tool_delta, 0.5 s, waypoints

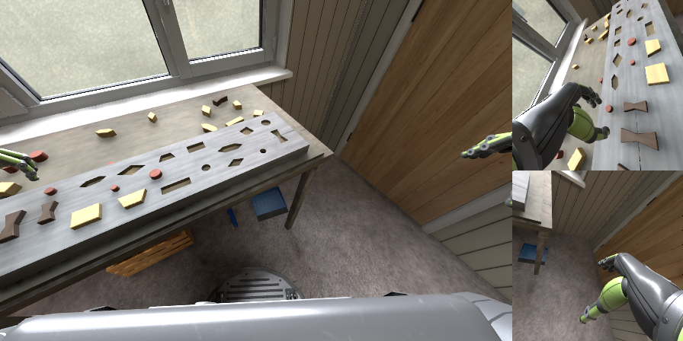R 459 265 203, 0 100 1, 12 -1 99, 96, tips 15 -12 123, 21 106 124, 4 106 125, -13 107 122, -28 104 102. L -538 312 211, 1 100 0, -51 0 -86, 49, tips 15 -15 125, 24 -79 126, 6 -79 125, -10 -40 66, -22 -39 60. Base. Head -2 51. Camera 427, 0 78 63, 100 0 0

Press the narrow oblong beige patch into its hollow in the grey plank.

R500500500500500500500 L369535509500499451501t500500500i500500500m500500500r500500500l501500499 B500500500
